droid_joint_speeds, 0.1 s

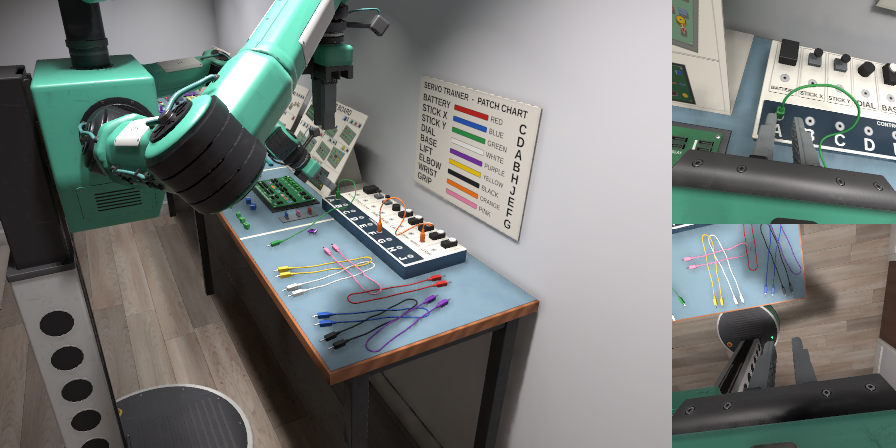R joints 154 77 -116 119 -59 115 -134, 373 -409 454, -1 0 -100, 0 -100 0, 19. L joints 91 35 -117 112 -149 65 -78, 643 139 95, 70 0 -71, 1 -100 1, 19. Torso joints 695. Base. Camera 27 -1152 669, 40 80 -44, 90 -44 0

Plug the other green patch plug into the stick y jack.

[0.00, -0.01, 0.00, -0.02, 0.01, 0.01, -0.01, 0.82, 0.47, -0.13, 0.25, 0.12, 1.69, 0.20, -0.48, 0.83, -0.009, 0.000, 0.000, 0.00]
